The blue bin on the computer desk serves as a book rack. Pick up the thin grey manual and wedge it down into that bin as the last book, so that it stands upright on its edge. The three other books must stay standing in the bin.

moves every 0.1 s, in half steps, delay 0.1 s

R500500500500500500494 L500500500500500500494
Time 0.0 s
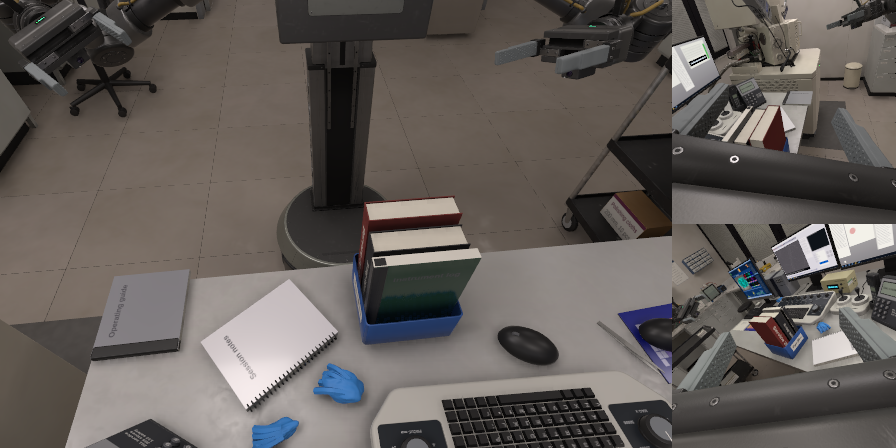C551 R411565381576507436437528428110e363599476 L569563381407507464469535588110e656585460

R512508497501500502500 L501510496502498499500
R527522491502498506483 L503526489505498497482
R549540481503496510500 L507546480509496494500
R567558472504496514488 L511562470510494491488
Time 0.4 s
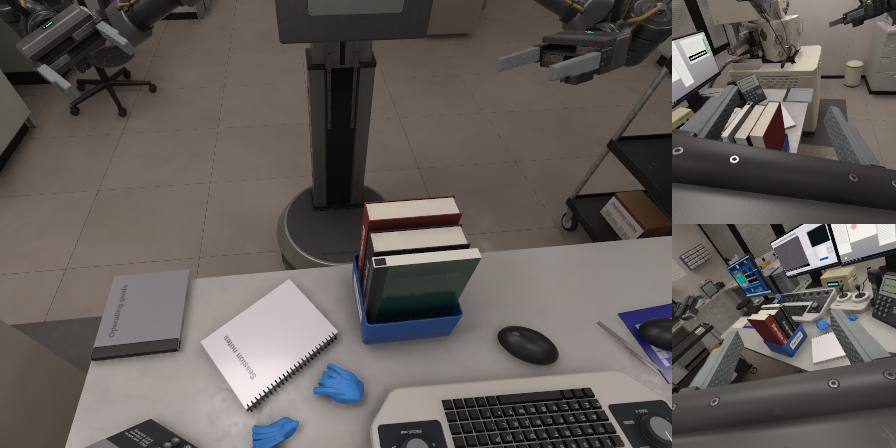C551 R414568380577509437437527427093e363599475 L569566379407509463468534589092e656585459

R577568469504496515500 L512576466514492490500
R581570468504496515489 L511578464514490490488
R581570468504496515500 L511578464514490490500
R579570469504496515489 L509576464514492490488
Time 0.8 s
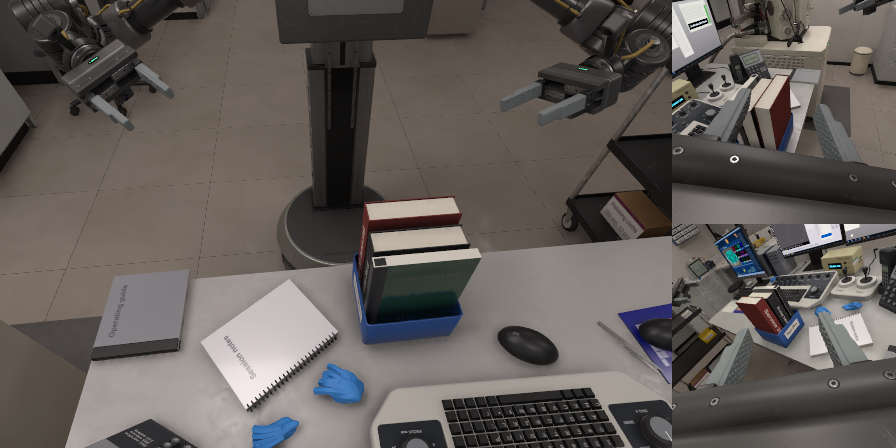C551 R430582373577519440437522426070e364599469 L571581372410519459465528590067e655587458

R579570469504496515500e524518444 L512576466514492490500
R579570471506496515489e533526437 L512576466516492490488
R581570470506496515500 L512576466515490488500
R581570468504496515489 L512576466513490488489
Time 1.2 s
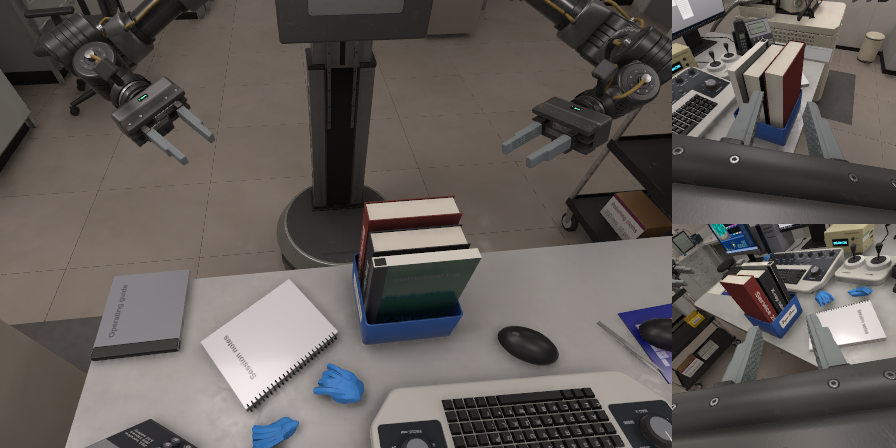C551 R446596367577529443437518425048e368603458 L573597365414529457462521590043e652589455

R579570469505496517500 L510578466514492490500
R579572469505496517489 L510578466514492490489
R579570469505496517500 L509576464513492488500
R579570469504496515490 L507576465513490488490
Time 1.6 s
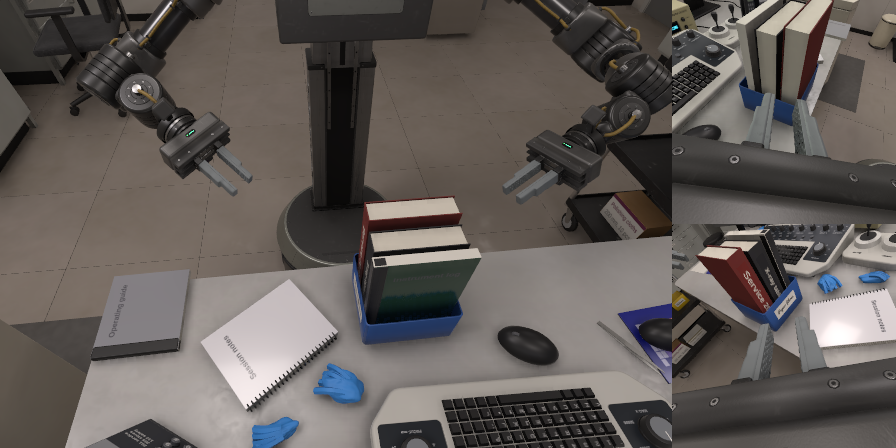C551 R462611360574540446437513423025e378609445 L575613358419539456458515590021e648591450

R576568467504496515500 L503576466516490490500
R577572469507494517493 L501576467516490490496
R579572469507494517500 L497574464515490488500
R576572467505496517494 L491576465515490488495
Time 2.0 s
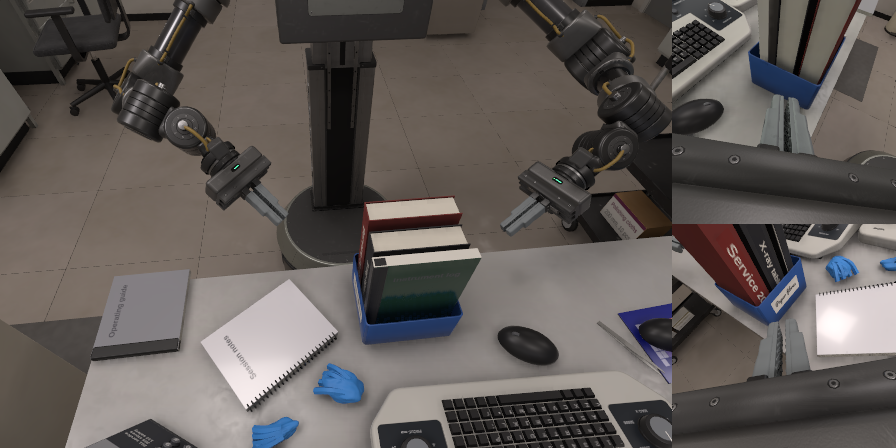C551 R478625354571550451439509421006e392615433 L576629351426550455453509588003e643593443

R574572466505496519500e581518454 L483572465513492488500
R571572465505496519500 L472566466513492488500
R569574463505494519500 L462560467514490490500
R562576461506494521500 L456558466516490490500
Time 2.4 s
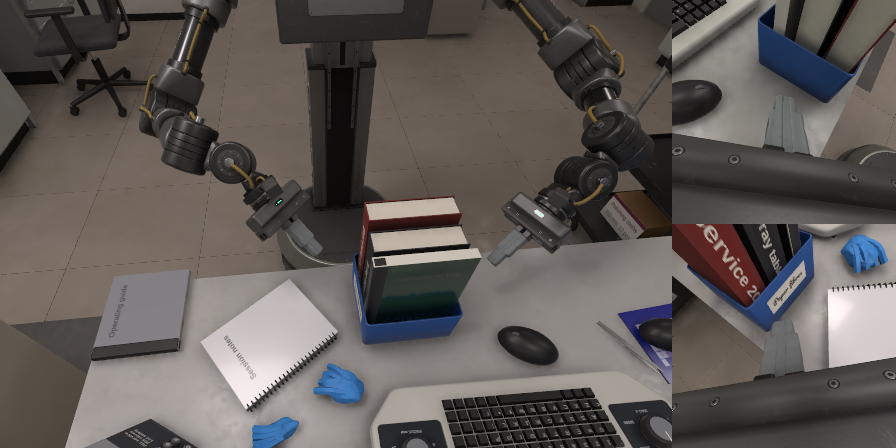C551 R494640347566560455441504419000e408618424 L572643344432560457449504586000e634595435

R551566466505496519500 L462548473512492491500
R535546476504498514500 L472534481508494492500
R517524487502500508500 L485518491
R507508496
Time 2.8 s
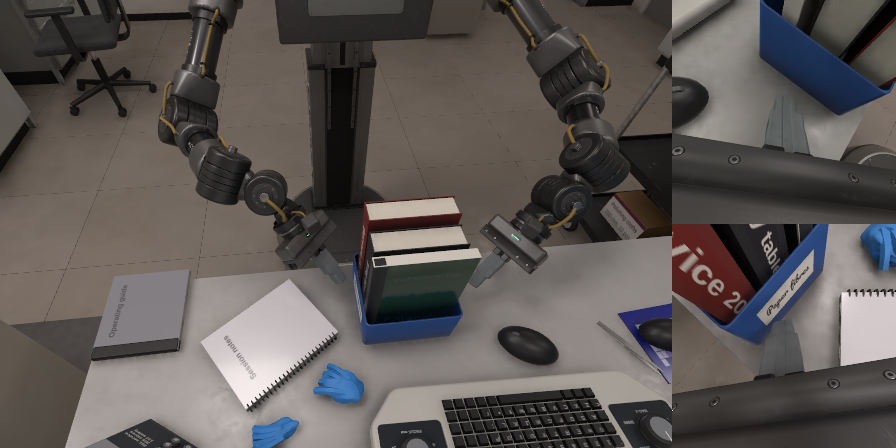C551 R503652340560569460444500417000e421617416 L565652338438567459445500583000e624596427

hold
hold
hold
R504500501 L487500499
R511498501 L475498498
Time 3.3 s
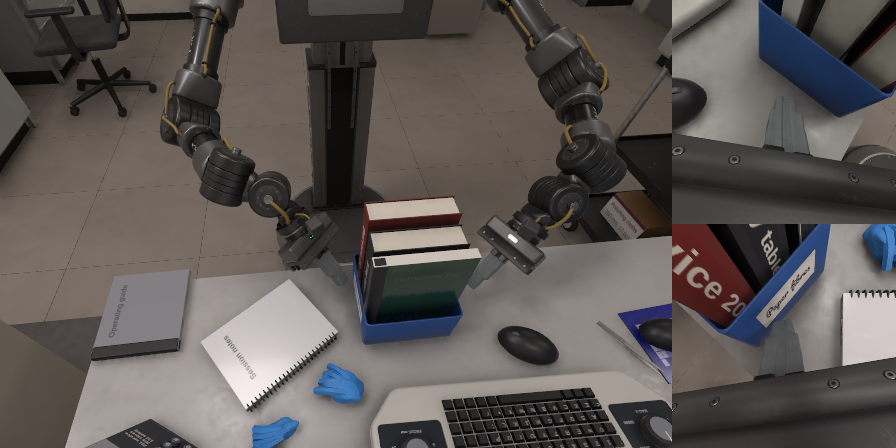C551 R504653340559570459443500417000e423616415 L564653338438567459444500583000e623597426

R517498502 L464498497
R516498500 L462498498
R516498500 L464498497
R515498500 L468498498
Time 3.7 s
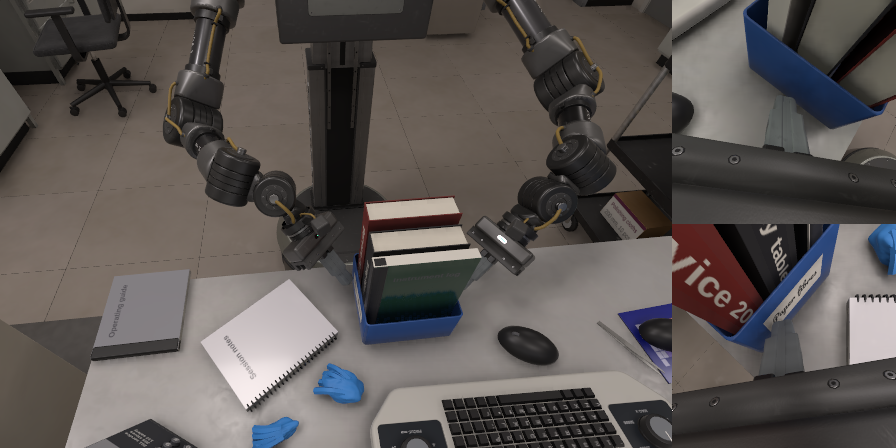C551 R506652340559569459443500418000e424616414 L558652338438567458445500583000e620597425

R515498500 L475498498
R517498502 L483500498
R518498506 L485500498
R517498510
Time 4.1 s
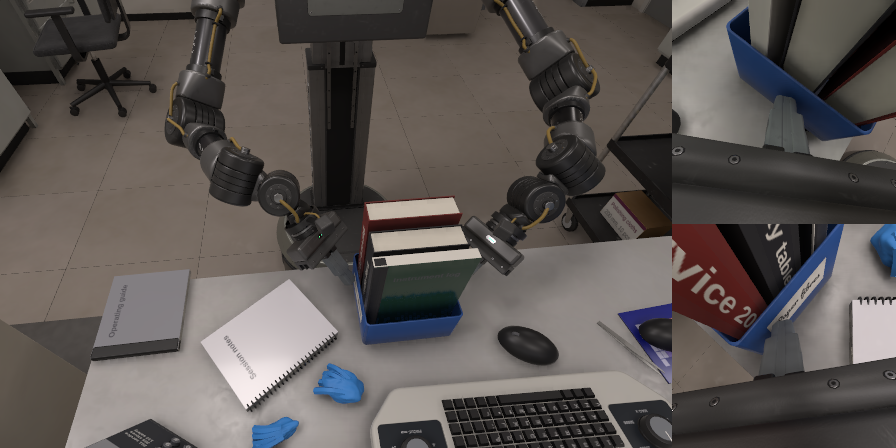C551 R507652340558570459443500418000e426616414 L554652338439567458444501583000e618598424

R517498516 L487498497
R518498522 L487496497
R519498524
R519498524 L485498498
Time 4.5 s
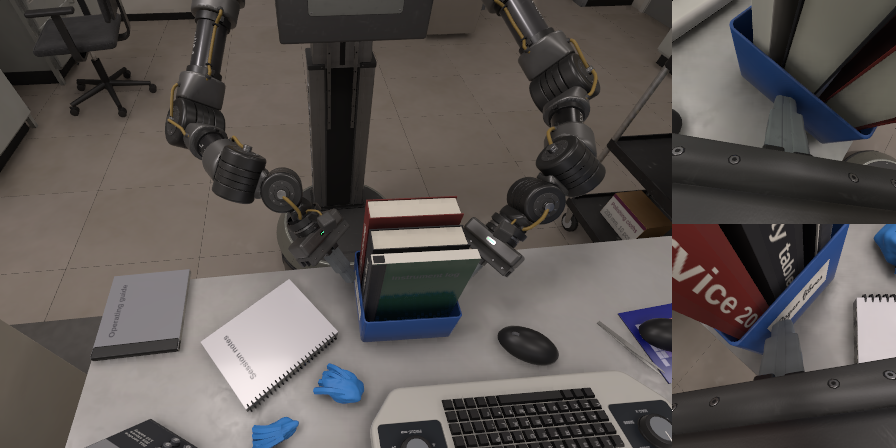C551 R508652342558570459442499418000e425617415 L554652337439568458444501583000e618598424

R518498522e507514513 L485500498
R518498522 L485498498
R520498520
R521498515 L483498498
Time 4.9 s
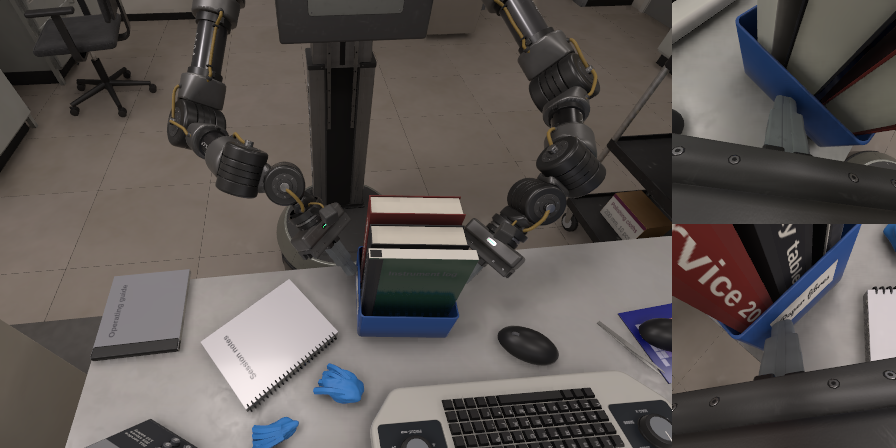C551 R509652346558570459442499418000e425619417 L554652336440568458444501583000e617597423

hold
R516500506
L482498503
hold
hold
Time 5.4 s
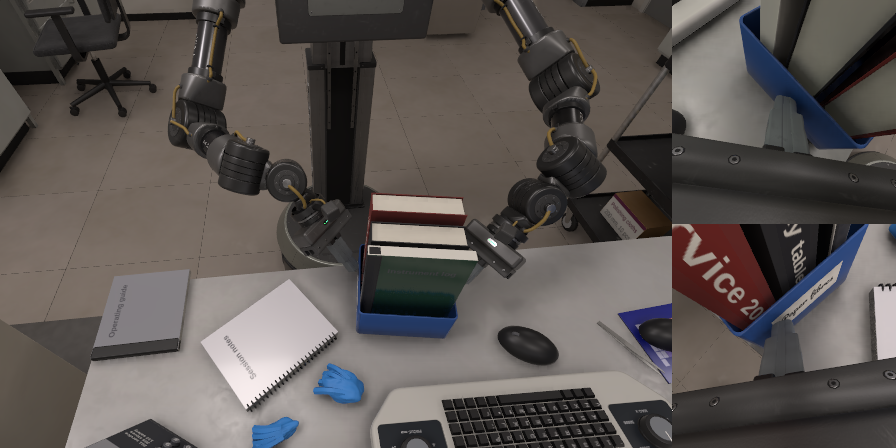C551 R509652348558570459442499418000e425620418 L555652336440568458443501582000e617597423

R493492506 L490496503
R469484506499498498510 L501492502
R432476501501506498509 L517486502
R404472497502516499517 L532480502
R390470492502522501500 L539480506
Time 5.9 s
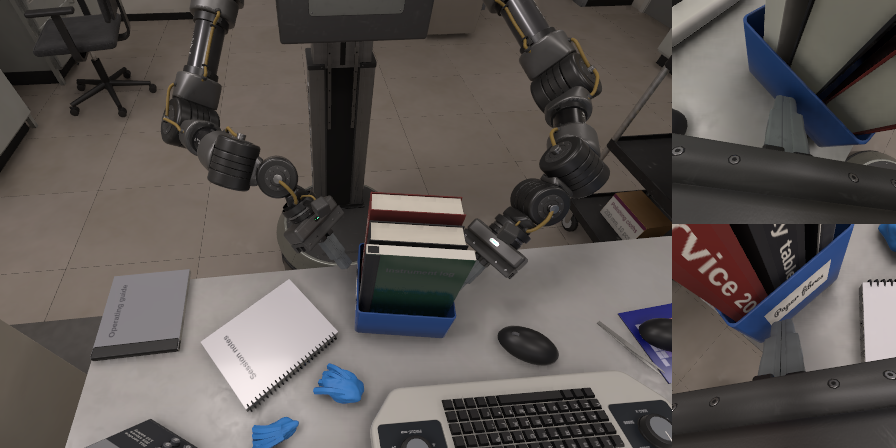C551 R503650348558570458442500419006e419619419 L556651336438567458444500583000e618596423

R392470489502524501519e438484516 L536478511e526496514
R391470487504526501500e443482517 L534476518
R394472489505528503510 L531476523
R391470487505530503500 L529474523
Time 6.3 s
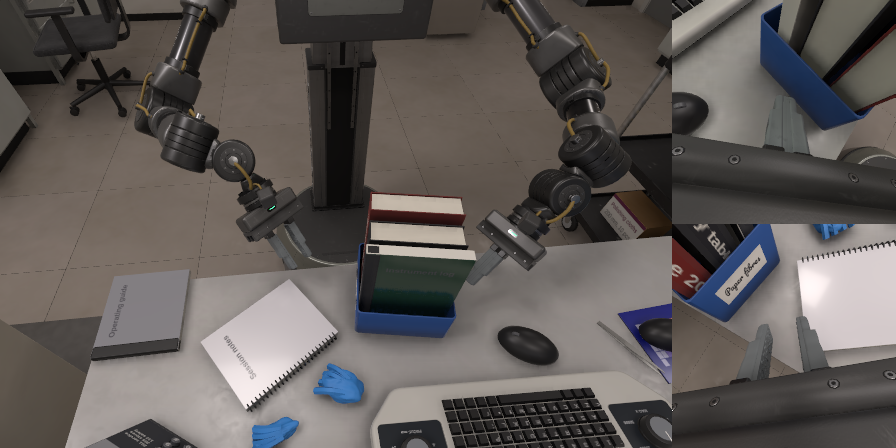C551 R481643346550571451429501430027e406616422 L563647338438567458444500583000e623595426

R391472487505530503510 L527474524
R391472487505528503500 L525474524
R389476486503528503509 L523474525
R388480484503530503500 L524474527
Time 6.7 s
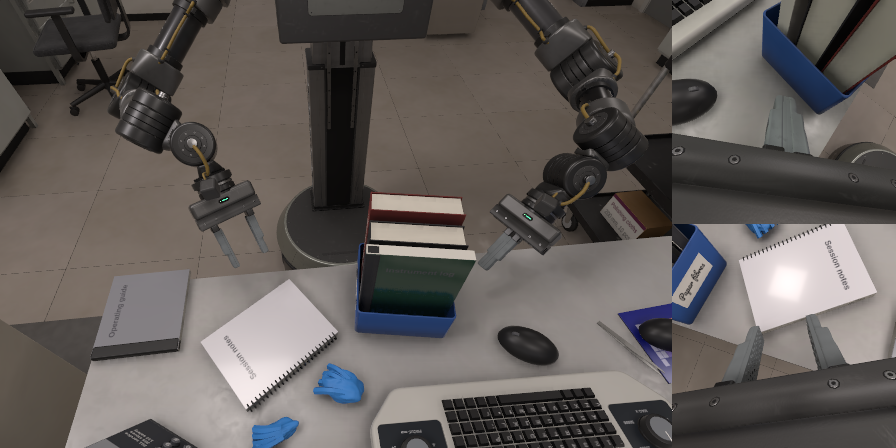C551 R458638344538574444416502446047e394609425 L569641343438567458444501583000e630593430

R388486484505530503508 L526472526
R389494480505530503500 L523472525
R391508477505530503503 L523474525
R399530471503530503500 L523474525
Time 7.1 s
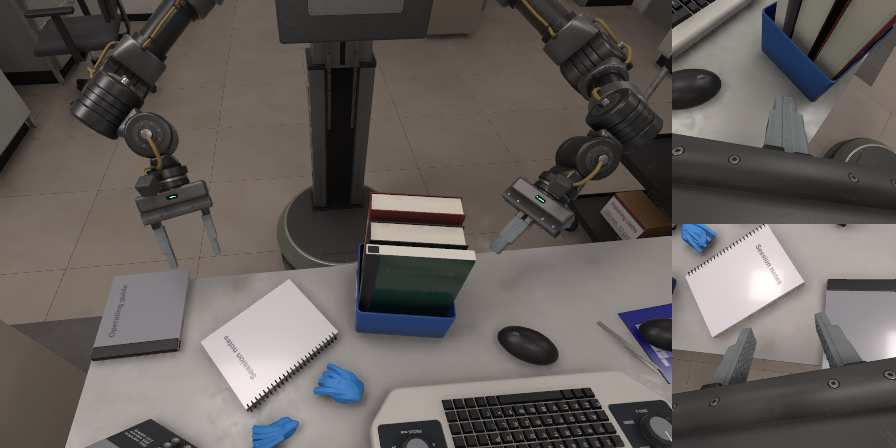C551 R435634340524576439406502465064e385603428 L574636348438567458444501583000e637591435

R410548464502528501500 L523472525
R419564461502526501500 L523472525
R430570461503522503500 L523474525
R449560470501518504500 L518480520
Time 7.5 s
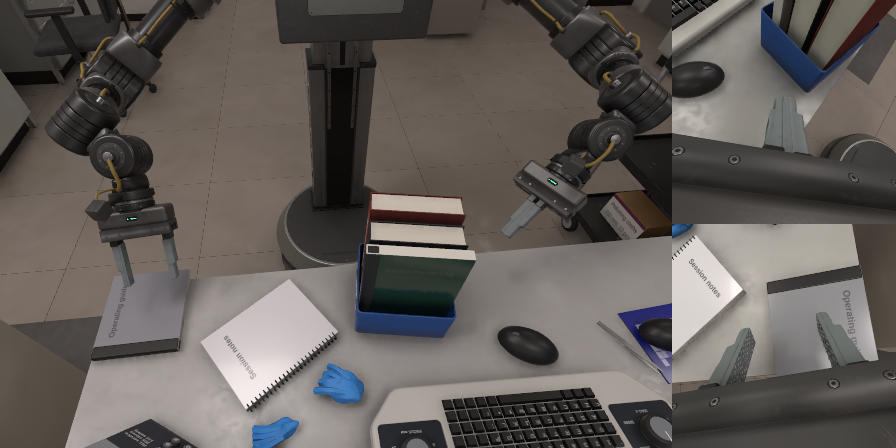C551 R416643333511578438401501484067e382602431 L578630353438567458444501583000e642589439

R468540480501512502500 L512486513
R485520491 L506494507
hold
R500500500
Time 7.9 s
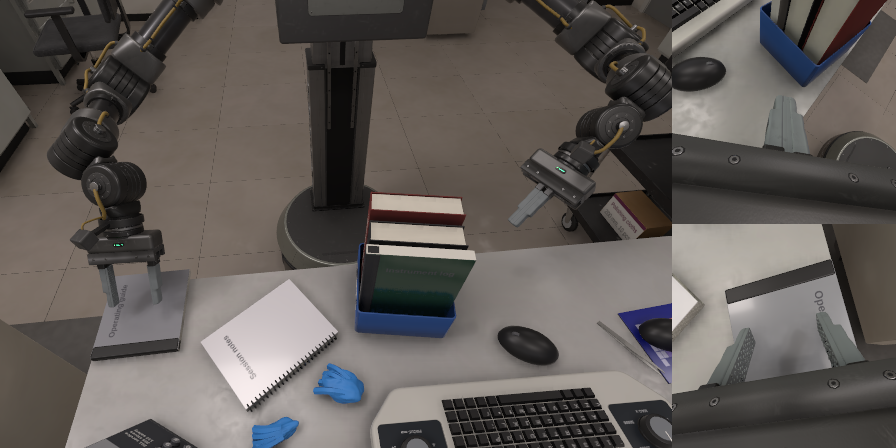C551 R408652329505579438400500493067e384604431 L581627356438567458444500583000e645587442

hold
hold
R500512500
R499524498
R499532498
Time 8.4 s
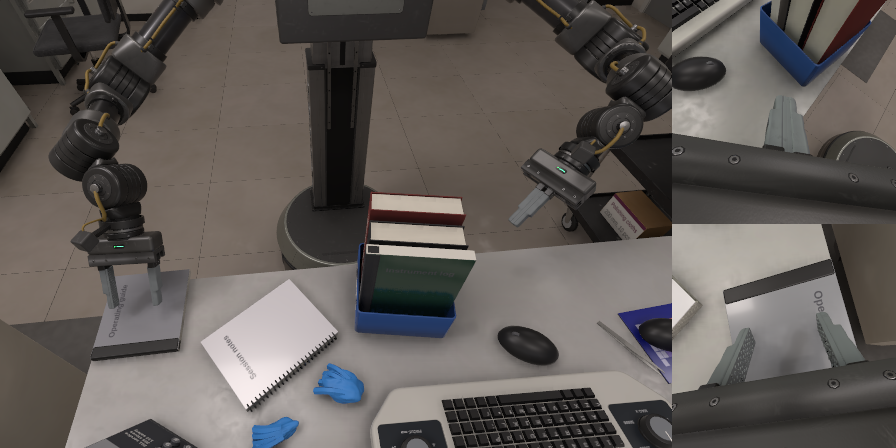C551 R408654329505579438400500493067e384605431 L581627356438567458445500583000e645587442

R499530498
R500528500
R501522502
R499514513
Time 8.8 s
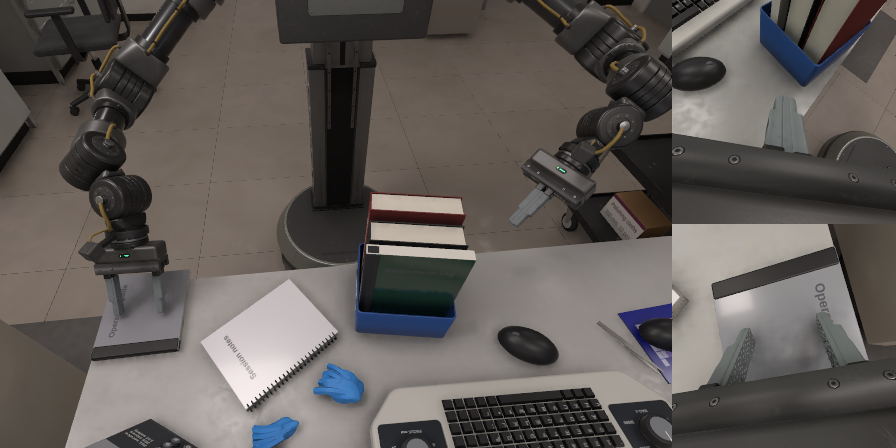C551 R408660328505578438400500493067e385607432 L581627356438567459445500583000e645587442

R498510523
R497510536
R495510543
R494510539
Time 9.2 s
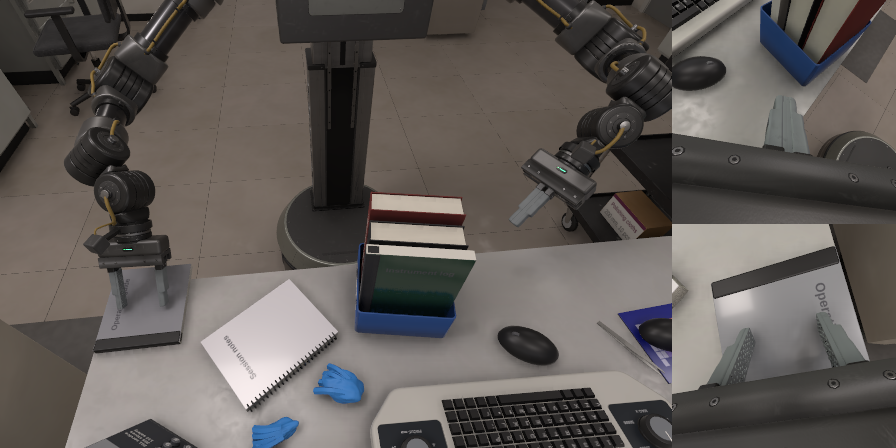C551 R408660333505578437400500493067e383607435 L581627356438567458445500583000e645587442

R496510530e492508523
R498510517e499508513
Re501504504
hold
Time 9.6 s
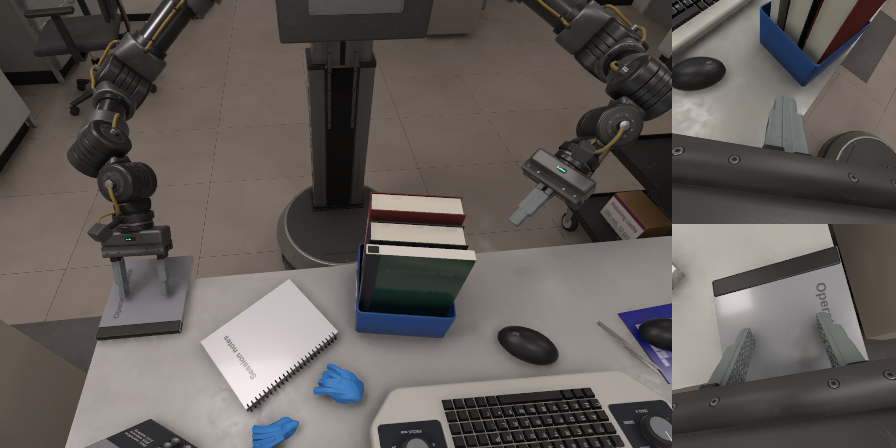C551 R407660338505578437400500493067e380608440 L581627356438567458445500583000e645587442

hold
R503484505499502498500
R508462508495508495500
R517456508487516489500
R524470514481520484497
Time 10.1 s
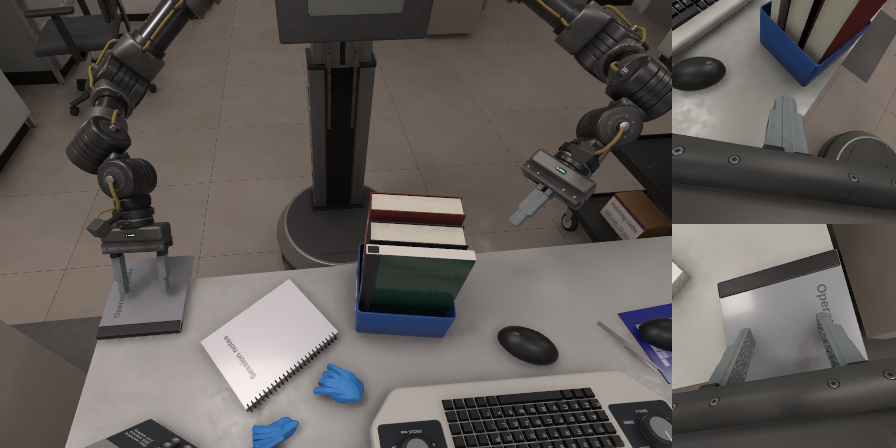C551 R408656338504577436400501495067e379607441 L581628356438567459445500583000e645588442

R528482519478522481500
R527486518476524481500
R527490518475526482500
R528492519475526482500
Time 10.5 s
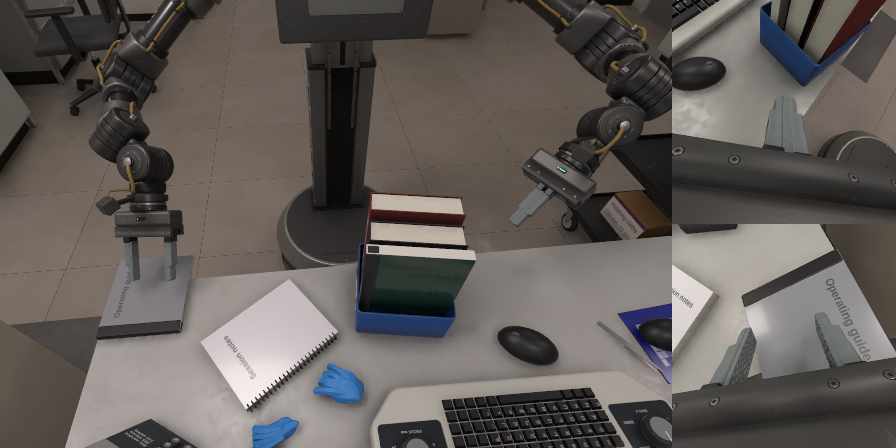C551 R413651342502567425401514509064e378612450 L581627356438567458445500583000e645587442

R526492520475524482500
R526492520476524481497
R526494520476526479500
R526494520474526480500e561560542
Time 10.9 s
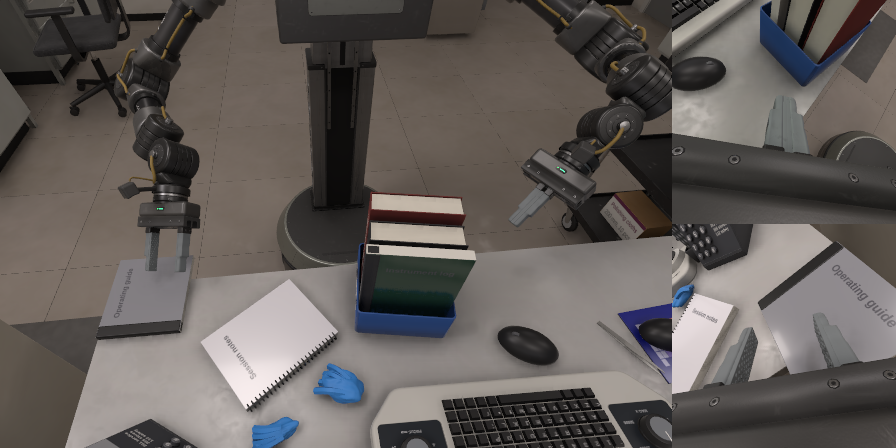C551 R418650345496553416407529523061e383620460 L581627356438567459445500583000e645587442

R524494521475526482500
R525494522475526482500
R524496521475526482500
R522498519475526484496
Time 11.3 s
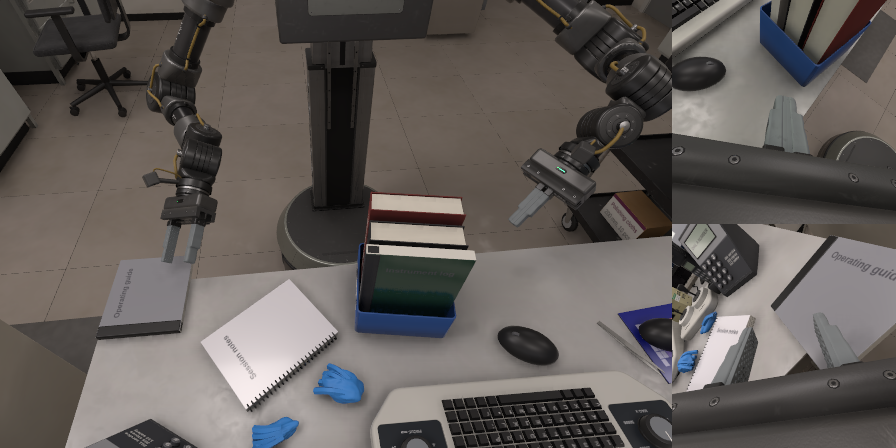C551 R424648350487540409418547532061e396632467 L581627356438567459445500583000e645587442

R519500518477526483500
R519500518476526481500
R517500516476526481500
R515502517475526482500
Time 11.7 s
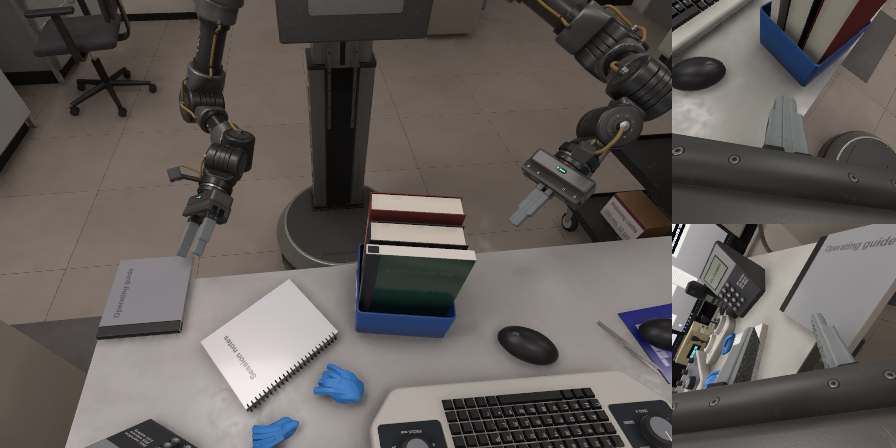C551 R428648354475527407431562536057e412641472 L581627356438567459445500583000e645587442

R512504515475526482500
R510506516476526481497
R509508512476526481500
R507510511476526481500
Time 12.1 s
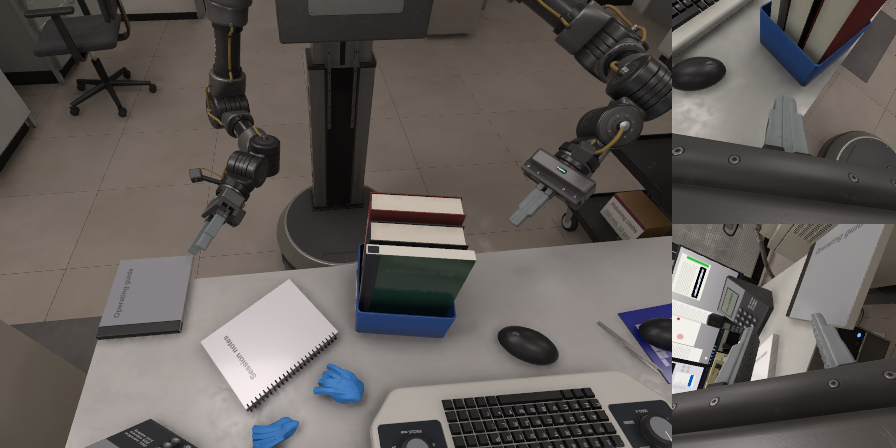C551 R430649357461515409447577535057e428645474 L581627356438567458445500583000e645587442

R503512510476526481500
R500514508476524481497
R497518505476524481500
R497522503476526481500
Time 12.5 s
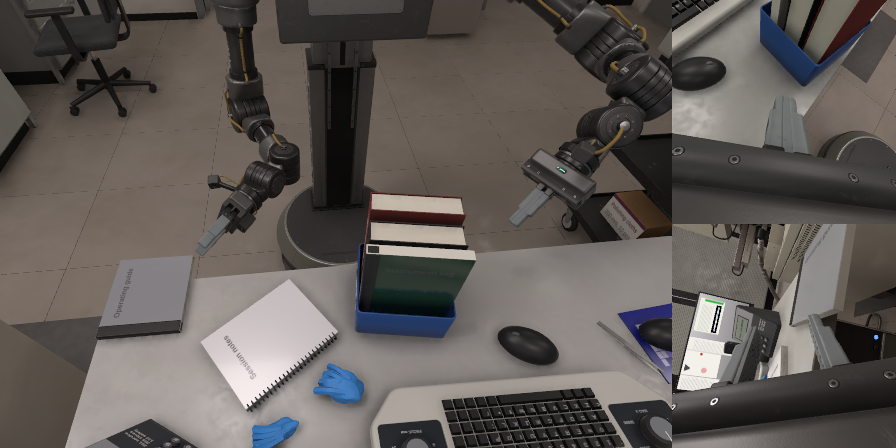C551 R431651359447507415464588529051e442646473 L581627356438567458444500583000e645587442

R494522502476526481500
R495524503478526481500
R492524502478524481500
R493524504479522483497
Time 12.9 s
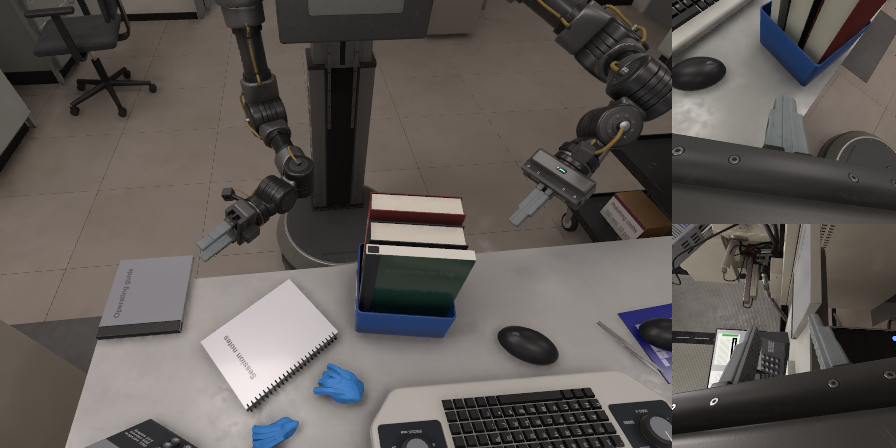C551 R430656359433501426480596519051e455645467 L581627356438567458444500583000e645587442

R495516503487516489500e522490465
Re486496471
R498500499499502498500e467500476
Re467500478
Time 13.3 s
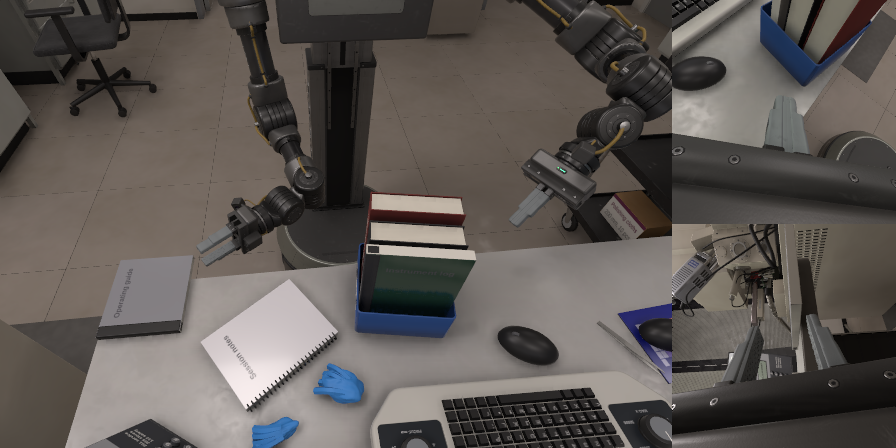C551 R429659360426500433490599511048e459644460 L581627356438567458444500583000e645587442

R496506501492506494500
R496516501484516488500
R497520503484518486500
R498514501489514489500
